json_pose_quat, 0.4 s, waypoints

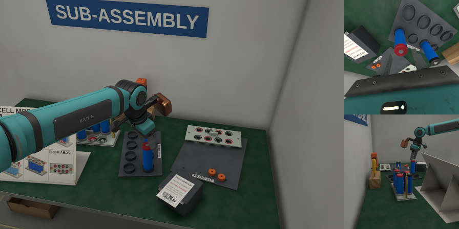R 595 -171 954, 22 -12 -97, 51 86 0, 53. Camera -72 -461 1587, 78 23 -58, 30 -95 2
{"arm": {"position": [0.595, -0.171, 0.954], "rotation": [0.122, 0.265, 0.956, -0.031], "gripper": 0.053}}

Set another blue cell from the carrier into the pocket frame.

{"arm": {"position": [0.595, -0.171, 0.918]}}
